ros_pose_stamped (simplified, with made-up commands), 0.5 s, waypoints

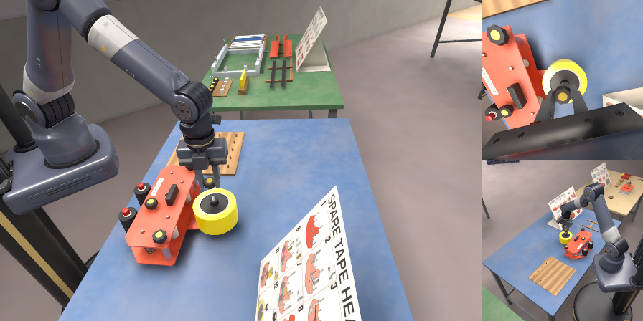R 342 -393 149, 1 1 -100, 81 -58 0, 30. Base. Camera 159 -918 625, 38 70 -61, 84 -53 -9
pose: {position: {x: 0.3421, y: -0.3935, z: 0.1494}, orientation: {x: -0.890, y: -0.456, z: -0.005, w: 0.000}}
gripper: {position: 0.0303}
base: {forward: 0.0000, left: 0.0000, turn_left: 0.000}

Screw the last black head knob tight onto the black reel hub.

pose: {position: {x: 0.3381, y: -0.4034, z: 0.1501}, orientation: {x: -0.887, y: -0.462, z: -0.003, w: 0.000}}
gripper: {position: 0.0000}
base: {forward: 0.0001, left: 0.0000, turn_left: 0.000}
